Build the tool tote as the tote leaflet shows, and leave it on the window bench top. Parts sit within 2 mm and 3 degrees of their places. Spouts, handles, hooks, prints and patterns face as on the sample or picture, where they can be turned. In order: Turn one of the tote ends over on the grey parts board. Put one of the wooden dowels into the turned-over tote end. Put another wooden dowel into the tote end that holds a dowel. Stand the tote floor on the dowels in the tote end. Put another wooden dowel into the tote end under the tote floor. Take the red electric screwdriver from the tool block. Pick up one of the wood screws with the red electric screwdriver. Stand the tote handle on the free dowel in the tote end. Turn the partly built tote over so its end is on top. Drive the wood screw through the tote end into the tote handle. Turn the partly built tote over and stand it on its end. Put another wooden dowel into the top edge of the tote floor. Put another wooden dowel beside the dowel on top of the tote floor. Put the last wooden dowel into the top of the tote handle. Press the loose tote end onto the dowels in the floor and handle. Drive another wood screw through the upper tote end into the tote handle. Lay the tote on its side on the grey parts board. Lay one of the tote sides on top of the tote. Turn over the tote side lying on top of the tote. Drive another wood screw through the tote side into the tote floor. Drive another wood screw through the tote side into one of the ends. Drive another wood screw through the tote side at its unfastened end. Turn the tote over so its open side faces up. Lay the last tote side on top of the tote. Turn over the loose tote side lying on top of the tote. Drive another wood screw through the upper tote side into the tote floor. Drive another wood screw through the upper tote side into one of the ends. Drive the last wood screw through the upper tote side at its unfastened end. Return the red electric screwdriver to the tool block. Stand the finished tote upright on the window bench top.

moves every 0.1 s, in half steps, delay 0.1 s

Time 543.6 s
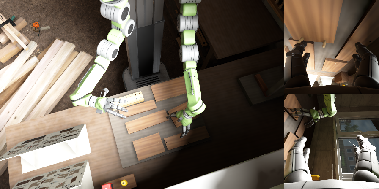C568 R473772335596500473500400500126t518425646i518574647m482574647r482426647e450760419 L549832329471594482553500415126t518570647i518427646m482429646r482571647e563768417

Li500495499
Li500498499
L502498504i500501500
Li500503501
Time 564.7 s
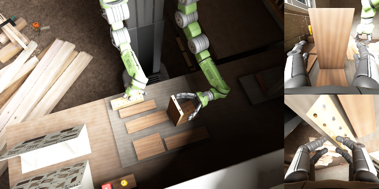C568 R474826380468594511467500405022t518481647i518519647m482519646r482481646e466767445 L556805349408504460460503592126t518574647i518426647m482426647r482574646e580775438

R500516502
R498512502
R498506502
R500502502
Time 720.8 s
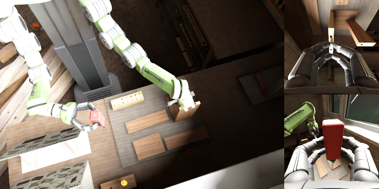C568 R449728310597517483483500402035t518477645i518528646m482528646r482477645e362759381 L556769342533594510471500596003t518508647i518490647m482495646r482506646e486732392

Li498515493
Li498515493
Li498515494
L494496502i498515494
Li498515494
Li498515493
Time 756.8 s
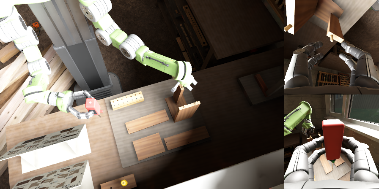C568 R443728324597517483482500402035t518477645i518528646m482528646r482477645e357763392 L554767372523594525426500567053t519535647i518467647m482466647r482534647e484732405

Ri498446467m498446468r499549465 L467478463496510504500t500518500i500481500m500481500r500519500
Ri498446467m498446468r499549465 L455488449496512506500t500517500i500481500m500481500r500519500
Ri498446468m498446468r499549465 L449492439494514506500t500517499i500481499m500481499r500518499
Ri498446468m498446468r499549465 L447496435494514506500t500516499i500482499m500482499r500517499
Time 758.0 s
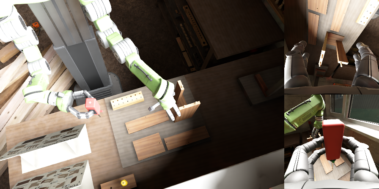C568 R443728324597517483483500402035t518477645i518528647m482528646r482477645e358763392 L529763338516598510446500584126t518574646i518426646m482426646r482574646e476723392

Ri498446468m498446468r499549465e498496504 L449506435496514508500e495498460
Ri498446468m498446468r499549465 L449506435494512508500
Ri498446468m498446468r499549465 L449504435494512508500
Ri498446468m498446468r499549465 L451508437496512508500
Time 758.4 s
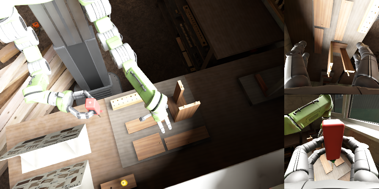C568 R443728324597517483482500402035t518477645i518528647m482528646r482477645e358763392 L518765323511599506455500589126t518574646i518426646m482426646r482574646e474721385

Ri498446468m498446468r499549465 L453506437496512508500
Ri498446468m498446468r499549465 L455504441494510508500
Ri498446468m498446468r499549465e502498496 L459504449494510508500e497498464
Ri498446468m498446468r499549465e502496496 L467504459496508506500e497504468
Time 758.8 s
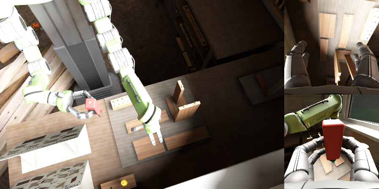C568 R443728324597517483482500402035t518477645i518528647m482528646r482477645e357763392 L508767309505600503462499593126t518574646i518426646m482426646r482574646e473718376

Ri498446468m498446468r499549465e502496496 L475500470498506504500e496498474
Ri498446468m498446468r499549465 L478498476498504502500
Ri498446468m498446468r499549465 L482500482498502502500
Ri498446468m498446468r499549465 L486500488
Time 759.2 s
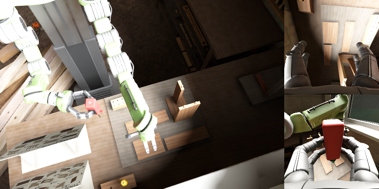C568 R443728324597517483483500402035t518477645i518528647m482528646r482477645e357762393 L501768299501600501467500595126t518574646i518426646m482426646r482574646e472717370

Ri498446468m498446468r499549465 L488498492
Ri498446468m498446468r499549465 L492498496498502500500
Ri498446468m498446468r499549465
Ri498446468m498446468r499549465
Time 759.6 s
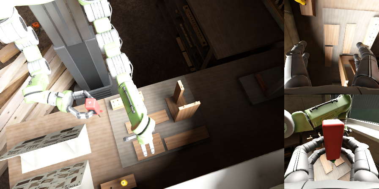C568 R443728324597517483483500402035t518477645i518528647m482528646r482477645e357762393 L499768297500600500468500595126t518574646i518426646m482426646r482574646e471716369

Ri498446468m498446468r499549465
Ri498446468m498446468r499549465
Ri498446468m498446468r499549465
Ri498446468m498446468r499549465
Ri498446468m498446468r499549465
Ri498446468m498446468r499549465 L500498506
Ri498446468m498446468r499549465
Ri498446468m498446468r499549465
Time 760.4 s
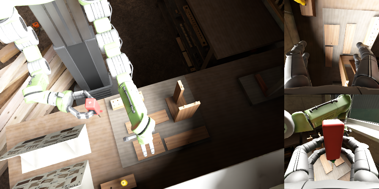C568 R443728324597517483483500402035t518477645i518528647m482528646r482477645e357762393 L499768297500600500468500595126t518574646i518426646m482426646r482574646e471716369

Ri498446468m498446468r499549465
Ri498446468m498446468r499549465e500498500 Le500498496
R498504504i498446468m498446468r499549465 L496504504
R498514504i498446468m498446468r499549465e500516498 L496514504e500514496
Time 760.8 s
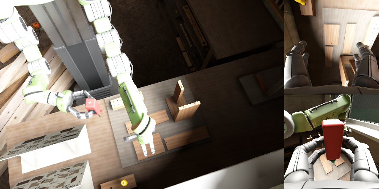C568 R443728324597517483483500402035t518477645i518528647m482528646r482477645e357762393 L499768297500600500468500595126t518574646i518426646m482426646r482574646e471716369

R498526502i498446468m498446468r499549465e502530496 L498526504e502526496
R498534502i498446468m498446468r499549465e502540494 L498536502e502536496
R498540502i498446468m498446468r499549465e502546496 L498542502e502544496
R498550502i498446468m498446468r499549465e500550500 L498552504e502550498
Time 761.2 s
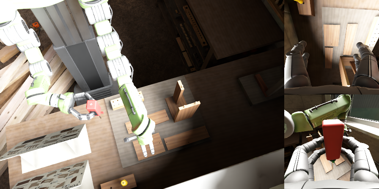C568 R443735324597517483483500402035t519477645i518528647m482528646r482477645e357767393 L499775297500600500468500595126t518574646i518426646m482426646r482574646e471722369

R498554502i498446468m498446468r499549465e500550502 L498554504e502550498
R498552504i498446468m498446468r499549465e500548502 L498552504e502548498
R498546504i498446468m498446468r499549465e500546500 L498544504e502546496
R498540504i498446468m498446468r499549465e502544498 L498540504e502544496
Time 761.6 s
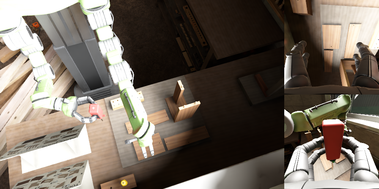C568 R443745324597517483483500402035t518477645i518528647m482528646r482477645e357778394 L499786297500600500468500595126t518574646i518426646m482426646r482574646e471733369

R498540502i498446468m498446468r499549465e502544496 L498540504e502542496
R500542502i498446468m498446468r499549465e502546496 L498544504e502542496
R500544502i498446468m498446468r499549465e502546498 L498544502e502542496
R498542502i498446468m498446468r499549465e502546498 L498542502e502544496
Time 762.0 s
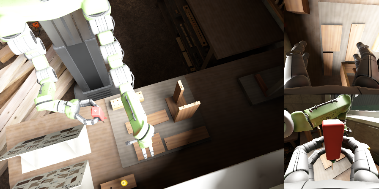C568 R443756324597517483483500402035t519477645i518528647m482528646r482477645e357788394 L499797297500600500468500595126t518574646i518426646m482426646r482574646e471742369

R498540502i498446468m498446468r499549465e502544498 L498540504e502544496
R498540504i498446468m498446468r499549465e502544498 L498540504e502542498
R498542504i498446468m498446468r499549465e500544498 L498542504e502542498
R498540502i498446468m498446468r499549465e502544498 L498540504e502540496
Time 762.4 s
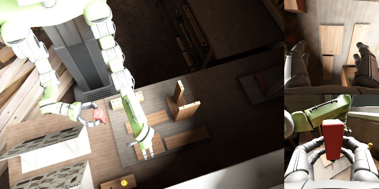C568 R443764324597517483482500402035t518477645i518528647m482528646r482477645e357797394 L499805297500600500468500595126t518574646i518426646m482426646r482574646e471752369

R498540502i498446468m498446468r499549465e502542496 L498540504e502540496
R498540502i498446468m498446468r499549465e502542498 L498540502e502540496
R498538502i498446468m498446468r499549465e502542498 L498540502e502540496
R498536502i498446468m498446468r499549465e502542496 L498538504e502540498
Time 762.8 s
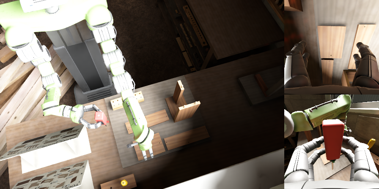C568 R443774324597517483483500402035t519477645i518528647m482528646r482477645e357806394 L499815297500600500468500595126t518574646i518426646m482426646r482574646e471761369

R498532502i498446468m498446468r499549465e502540496 L498532504e502536498
R498524502i498446468m498446468r499549465e502534494 L500524504e502530496
R500512502i498446468m498446468r499549465e502520494 L500512502e502518496
Ri498446468m498446468r499549465 L498504504
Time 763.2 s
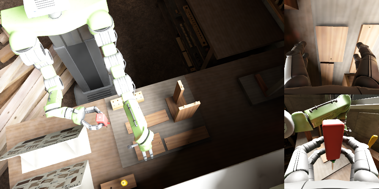C568 R443781324597517483482500402035t518477645i518528647m482528646r482477645e357815393 L499821297500600500468500595126t518574646i518426646m482426646r482574646e471769369

R498498504i498446468m498446468r499549465
Ri498446468m498446468r499549465
Ri498446468m498446468r499549465
Ri498446468m498446468r499549465
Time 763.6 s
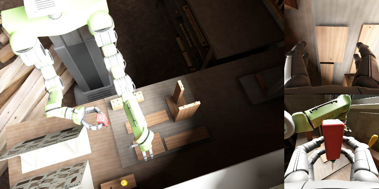C568 R443781324597517483483500402035t518477645i518528647m482528646r482477645e357815393 L499822297500600500468500595126t518574646i518426646m482426646r482574646e471770369

Ri498446468m498446468r499549465 L498504502
Ri498446468m498446468r499549465 L498514502
Ri498446468m498446468r499549465 L500526502500498500500
Ri498446468m498446468r499549465 L500538502
Ri498446468m498446468r499549465 L500540502
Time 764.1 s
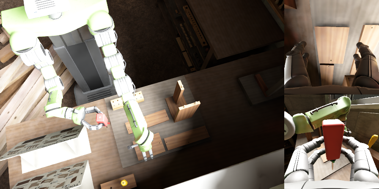C568 R443781324597517483483500402035t519477645i518528647m482528646r482477645e357815393 L499825297500600500468500595126t518574646i518426646m482426646r482574646e471771369

Ri498446468m498446468r499549465 L498530502
Ri498446468m498446468r499549465 L498514504500500500500
Ri498446468m498446468r499549465 L498504504
Ri498446468m498446468r499549465
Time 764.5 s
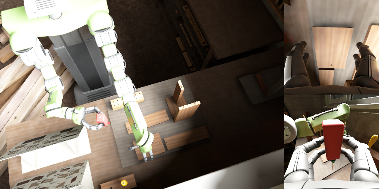C568 R443781324597517483483500402035t519477645i518528647m482528646r482477645e357815393 L499831297500600500468500595126t518574646i518426646m482426646r482574646e471775369

Ri498446468m498446468r499549465
Ri498446468m498446468r499549465
Ri498446468m498446468r499549465
Ri498446468m498446468r499549465
Ri498446468m498446468r499549465
Ri498446468m498446468r499549465
Ri498446468m498446468r499549465
Ri498446468m498446468r499549465
Ri498446468m498446468r499549465 L498500504
Ri498446468m498446468r499549465 L498506504
Ri498446468m498446468r499549465 L500514504
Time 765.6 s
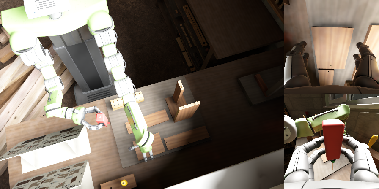C568 R443781324597517483483500402035t519477645i518528647m482528646r482477645e357815393 L499832297500600500468500595126t518574646i518426646m482426646r482574646e471775369

Ri498446468m498446468r499549465 L500522506
Ri498446468m498446468r499549465 L500526506
Ri498446468m498446468r499549465 L500528504
Ri498446468m498446468r499549465 L500522502
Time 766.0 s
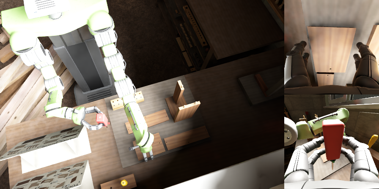C568 R443781324597517483483500402035t519477645i518528647m482528646r482477645e357815393 L500836297500600500468500595126t518574646i518426646m482426646r482574646e472777369

Ri498446468m498446468r499549465 L498514504
Ri498446468m498446468r499549465 L498508504
Ri498446468m498446468r499549465
Ri498446468m498446468r499549465
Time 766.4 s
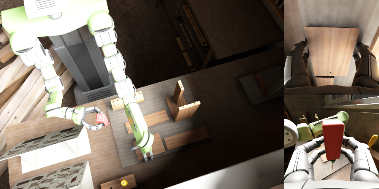C568 R443781324597517483483500402035t519477645i518528647m482528646r482477645e357815393 L500840297500600500468500595126t518574646i518426646m482426646r482574646e472779369

Ri498446468m498446468r499549465
Ri498446468m498446468r499549465
Ri498446468m498446468r499549465 Lt500495500i500505500m500505500r500494500
Ri498446468m498446468r499549465 Lt500494500i500506500
Ri498446468m498446468r499549465 Li500505500m500505500r500494500
Ri498446468m498446468r499549465 Lt500496500i500505500m500505500r500495500
Ri498446468m498446468r499549465 Lt500497500i500505500m500505500r500494500
Ri498446468m498446468r499549465 Li500505500m500502500r500499500
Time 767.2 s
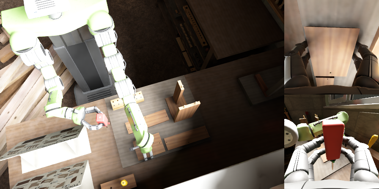C568 R443781324597517483483500402035t519477645i518528647m482528646r482477645e357815393 L500840297500600500468500595119t518567646i518432646m482432647r482566646e472779369

Ri498446468m498446468r499549465 Lt500489503i500519503m500519503r500480503
Ri498446468m498446468r499549465 Lt500470503i500546501m500547501r500453500
Ri498446468m498446468r499549465 Lt500453500i500569491m500570491r500430489
Ri498446468m498446468r499549465 Lt500452498i500570489m500571489r500428487
Ri498446468m498446468r499549465 L498494502m500570489
Ri498446468m498446468r499549465 L498488502m500569489
